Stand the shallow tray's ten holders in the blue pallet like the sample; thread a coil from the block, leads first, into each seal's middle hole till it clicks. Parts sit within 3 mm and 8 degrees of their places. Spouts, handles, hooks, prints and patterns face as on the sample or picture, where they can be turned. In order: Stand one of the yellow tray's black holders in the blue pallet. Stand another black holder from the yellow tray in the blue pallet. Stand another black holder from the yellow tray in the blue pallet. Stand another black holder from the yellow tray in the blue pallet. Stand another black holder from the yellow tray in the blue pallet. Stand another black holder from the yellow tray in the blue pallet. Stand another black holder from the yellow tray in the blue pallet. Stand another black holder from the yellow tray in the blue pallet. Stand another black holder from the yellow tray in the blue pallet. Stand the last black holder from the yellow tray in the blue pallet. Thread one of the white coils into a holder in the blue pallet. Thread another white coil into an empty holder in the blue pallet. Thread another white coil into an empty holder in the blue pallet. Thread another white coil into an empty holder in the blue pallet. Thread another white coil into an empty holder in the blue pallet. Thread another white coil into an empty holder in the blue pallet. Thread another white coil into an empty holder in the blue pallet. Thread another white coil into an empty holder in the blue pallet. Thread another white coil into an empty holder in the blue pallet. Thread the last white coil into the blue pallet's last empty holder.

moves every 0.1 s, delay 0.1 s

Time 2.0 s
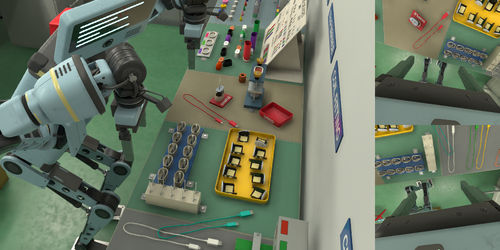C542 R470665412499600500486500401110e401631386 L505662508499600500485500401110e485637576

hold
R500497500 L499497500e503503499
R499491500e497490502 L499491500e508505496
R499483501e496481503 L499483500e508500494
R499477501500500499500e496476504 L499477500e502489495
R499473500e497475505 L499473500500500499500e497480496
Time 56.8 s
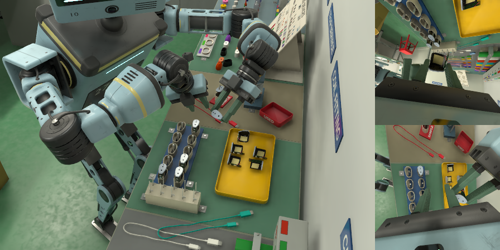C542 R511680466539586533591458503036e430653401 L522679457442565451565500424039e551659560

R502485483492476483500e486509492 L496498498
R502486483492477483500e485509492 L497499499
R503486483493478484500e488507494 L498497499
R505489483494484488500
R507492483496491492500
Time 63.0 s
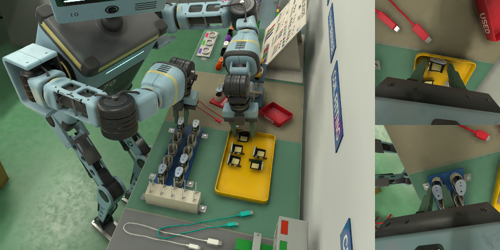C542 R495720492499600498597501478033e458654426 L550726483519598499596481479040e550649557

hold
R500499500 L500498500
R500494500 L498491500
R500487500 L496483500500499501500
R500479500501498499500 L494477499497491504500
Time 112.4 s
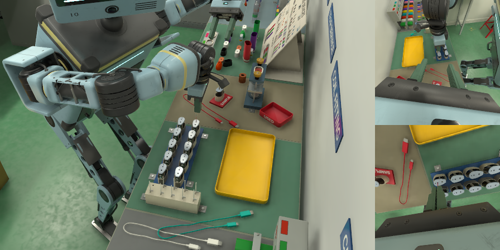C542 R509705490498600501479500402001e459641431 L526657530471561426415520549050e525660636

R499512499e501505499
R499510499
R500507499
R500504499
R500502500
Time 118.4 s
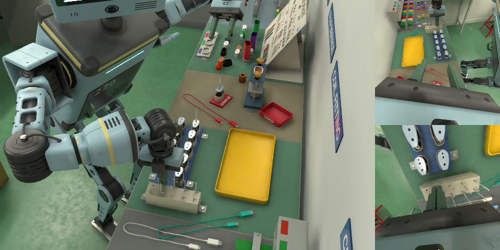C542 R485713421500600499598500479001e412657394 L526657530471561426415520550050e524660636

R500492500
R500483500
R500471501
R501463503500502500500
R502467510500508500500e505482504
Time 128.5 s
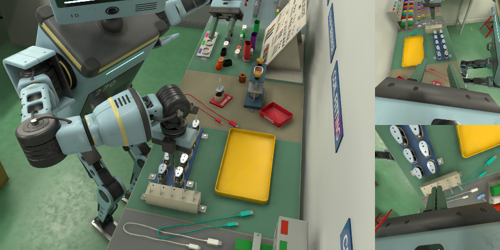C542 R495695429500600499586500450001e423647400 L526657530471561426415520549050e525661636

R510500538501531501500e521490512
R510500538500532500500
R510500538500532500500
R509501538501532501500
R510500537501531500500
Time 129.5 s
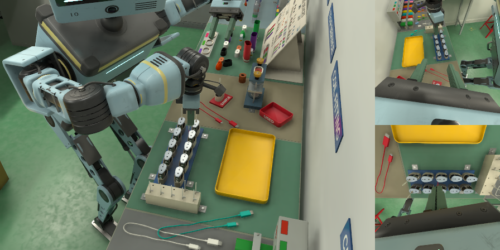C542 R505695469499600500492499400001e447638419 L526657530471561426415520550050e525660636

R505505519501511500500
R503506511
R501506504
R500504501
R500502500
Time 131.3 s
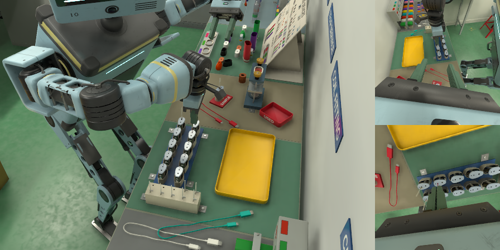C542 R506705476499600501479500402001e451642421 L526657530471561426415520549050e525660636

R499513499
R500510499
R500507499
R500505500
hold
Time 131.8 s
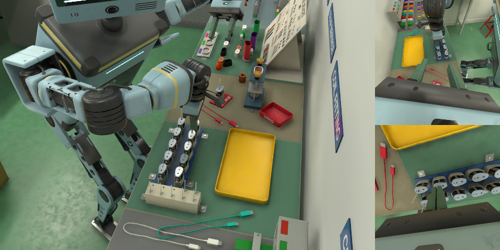C542 R506710476499600501479501402001e452645420 L526657530471561426415520549050e525660636

R500501501
hold
hold
hold
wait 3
R501502501
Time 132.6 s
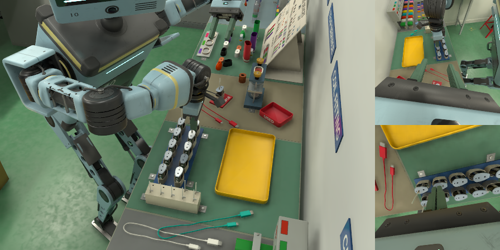C542 R506710476499600501479500402001e452645421 L526657530471561426415520550050e525660636

R501505501
R500506500
R500507500
R500502500
R500497500
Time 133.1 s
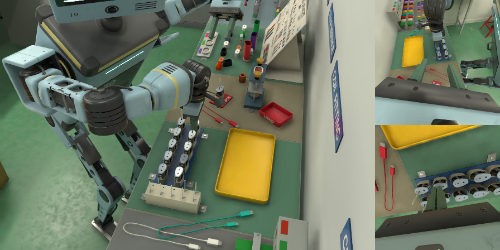C542 R506711476499600501479500402001e452646421 L526657530471561426415520549050e525660636

R500496500
hold
hold
R500499500
hold
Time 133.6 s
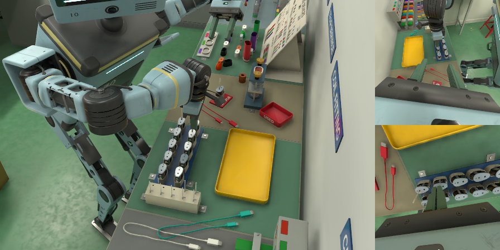C542 R506710476499600501479500402001e452645421 L526657530471561426415520549050e525660636

hold
hold
R500503500
R500506500
hold
R500501500500500500513
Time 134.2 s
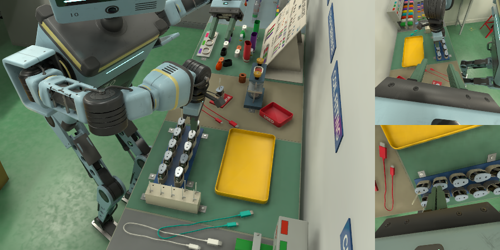C542 R506711476499600501479500402001e452646421 L526657530471561426415520549050e525660636

hold
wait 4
R500501500
hold
R500498500
R500487500
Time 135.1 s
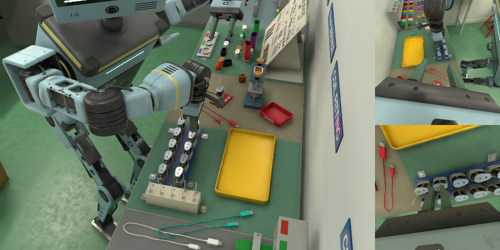C542 R506711476499600501479500402014e452646421 L526657530471561426415520549050e525660636

R500475500500499500500e497485502
R499467498500495500500e495480502
R499466494500489500500
R498475481500481500500
R496485467500475500500
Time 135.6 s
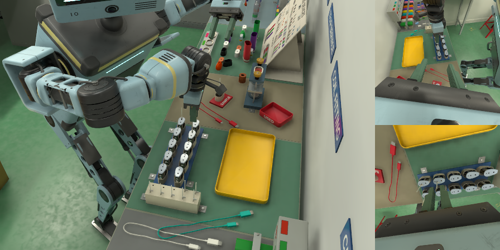C542 R506696474499600500491500400014e449639419 L526657530471561426415520549050e524660636

R495494459500472500500
R495499457500470499500
R496501456499469499500e479507481
R496500456499469500500e479506483
R495499456500470500500e481506485
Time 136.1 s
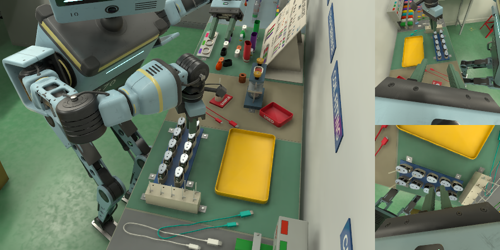C542 R503694451499600500545500411014e437643408 L526658530471561426415520549050e525660636

R495500456500470499500e480507485
R495501456499469499500e481507487
R496501456499469500500e483508489
R496504459499470500500e487509491
R496509464499472500500e487508492
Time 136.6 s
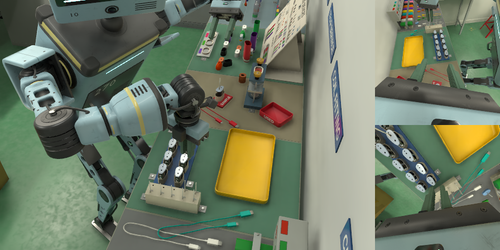C542 R501694427499600499586500450014e427647401 L526657530471561426415520549050e524660636

R497520476500478500500
R499528489500484500500
R500528497499491500500
R501524500
R500519500
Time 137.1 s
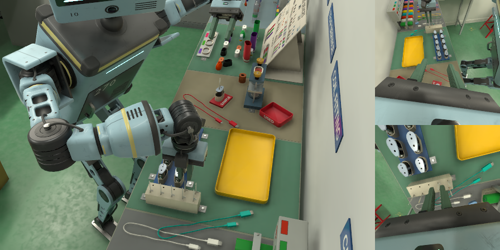C542 R500706418499600499598500479014e425655399 L526657530471561426415520549050e524660636

R500515500
R500510500
R500508500500500500486
R500504500
hold
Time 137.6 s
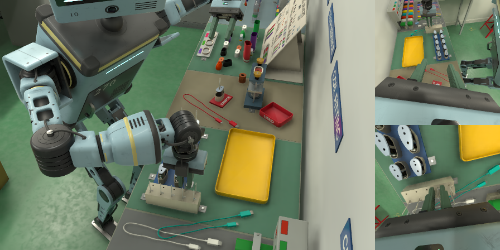C542 R500713418499600499598500479002e425658399 L526657530471561426415520549050e524660636

hold
R500498500
R500491500e498493500
R500481500e500489501
R500469501500501500500e499484501
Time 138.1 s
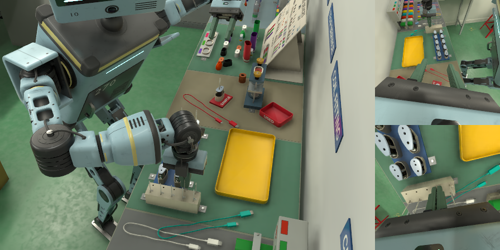C542 R500710418500600499598500479001e425655399 L526657530471561426415520550050e524660636

R500461504500504500500e500481503
R499468514500513500500e502483504
R497480526501522500500e503487504
R496491535501528501500
R496496539500531501500
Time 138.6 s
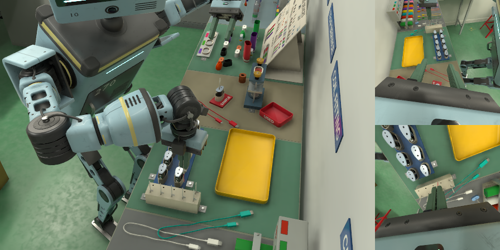C542 R499695426500600499590500455001e427647401 L526657530471561426415520549050e525660636

R496501540500532501500
R496500541501532500500
R496500541501531500500e512491509
R496500541500531500500e513487511
R496500542500532501500
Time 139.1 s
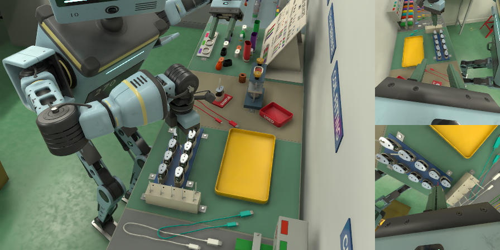C542 R497695448499600499549500413001e433642406 L526657530471561426415520550050e525660636

R496500541501532501500
R496501541501532501500
R496500540500531500500
R496501536500526500500e515488517
R497503530501519500500
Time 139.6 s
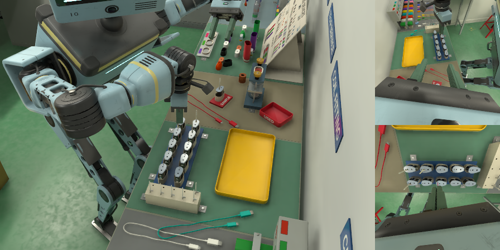C542 R494695473499600500488500401001e443637415 L526657530471561426415520550050e524660636

R498505520501510500500
R499506511500503500500
R500506505500501500500
R500504502
R500502500
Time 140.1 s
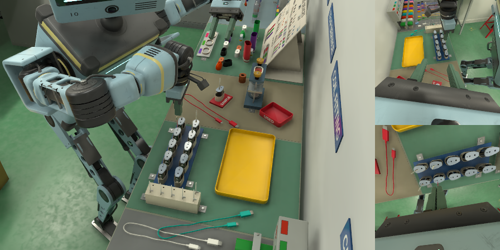C542 R493698479499600500478500402001e446637418 L526657530471561426415520550050e524660636

R500501500
hold
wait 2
R501503500500498500500
R501505501500497500500
R500506501
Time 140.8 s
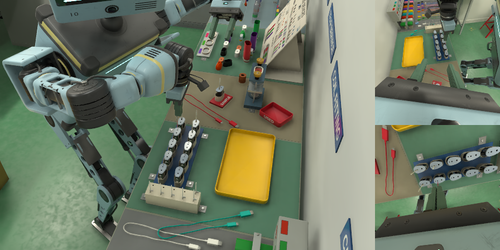C542 R494699479499600500480500402001e446638418 L526657530471561426415520549050e524660636

R500507500
R500510500
R500513500
R500514500
R500514499
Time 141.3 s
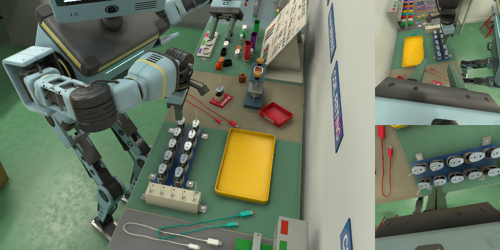C542 R494704479499600500481500402001e447641417 L526657530471561426415520549050e524660636

R500513498
R500510499
R500507500
R500505500e501498502
Re500497501
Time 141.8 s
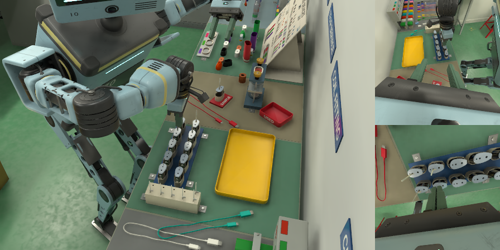C542 R494710479499600500481500402001e448643417 L526657530471561426415520549050e524660636

R500500501
R500500501
hold
hold
R500502501
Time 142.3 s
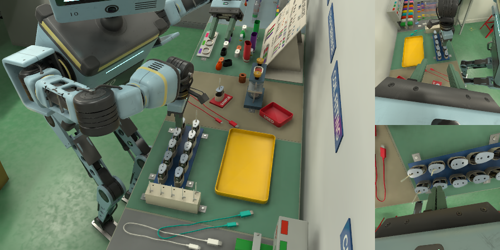C542 R494710479499600500481500402001e448643417 L526657530471561426415520550050e524660636

R500505501
R500507500
R500507500
R500503500
R500498500
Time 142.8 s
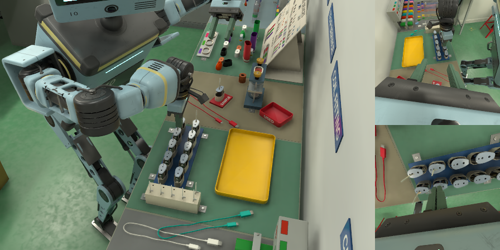C542 R494711479499600500481500402001e448643417 L526657530471561426415520549050e524660637

R500496500
R499497500500500500500
hold
hold
hold
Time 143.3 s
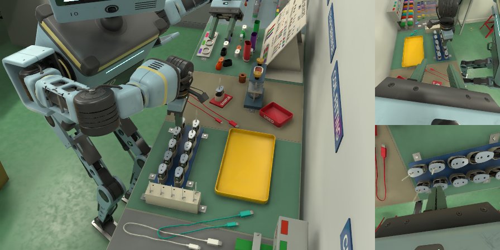C542 R493710479499600500481500402001e448643417 L526657530471561426415520549050e524660637

R500502500500498500500
R500505500500497500500
R500504500500498500500
R500502500500499500513
hold
hold
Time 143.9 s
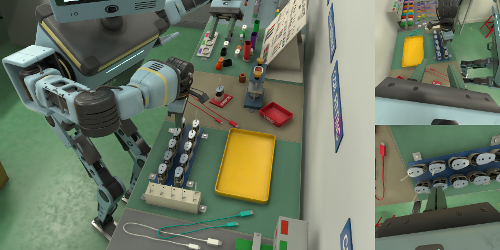C542 R493711479499600500484500401014e448644417 L526657530471561426415520549050e524660636

hold
R500497500
R500487500
R500475499500499500500
R500467498500495500500
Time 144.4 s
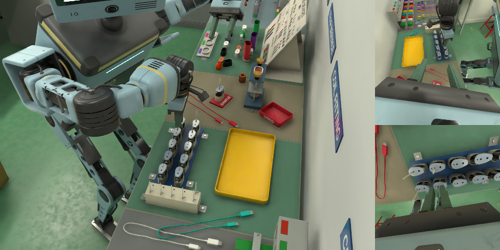C542 R493704479499600500486500401014e447641417 L526657530471561426415520550050e524660636

R501466494500490500500e493485500
R504475480500483500500e488491493
R508485466500477500500
R510493456500473500500
R510499452500470500500
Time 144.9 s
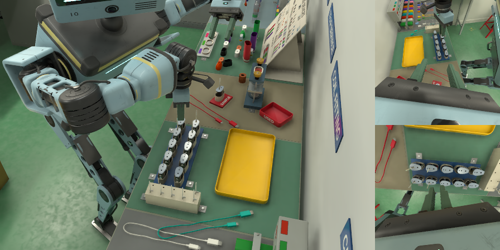C542 R497694465499600500520500402014e441639412 L526657530471561426415520549050e524660636

R511501451500469499500
R511501451500470499500e485509487
R511500451499470499500e487505490
R511500451499469499500
R511500451499469500500
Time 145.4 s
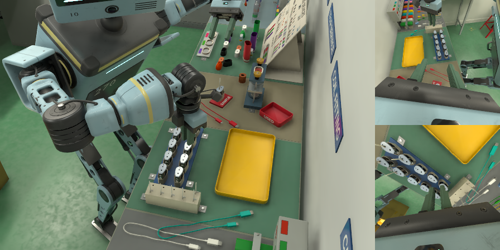C542 R504694436499600500575500434014e433645405 L526657530471561426415520549050e524660636

R511501452499469500500
R509505456500471499500
R508510462500474499500
R506519475499479500500e500507499
R503526489499486500500
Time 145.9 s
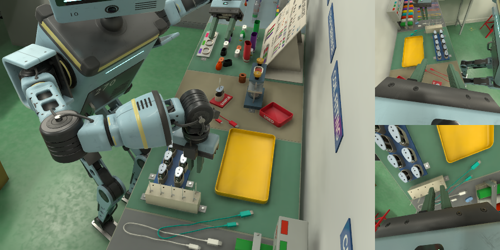C542 R508699417499600500596501472014e432650403 L526657530471561426415520549050e524660636

R501527497499493499500
R500525500
R500520500
R500515500
R500510500
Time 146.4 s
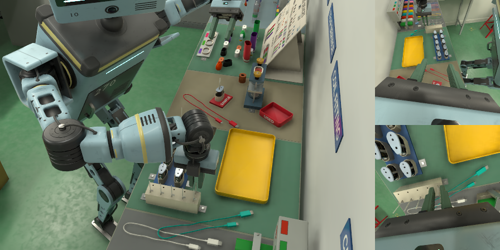C542 R508711416500600499598500478014e431656402 L526657530471561426415520549050e525660636

R500508500500500500486
hold
hold
hold
R500498501
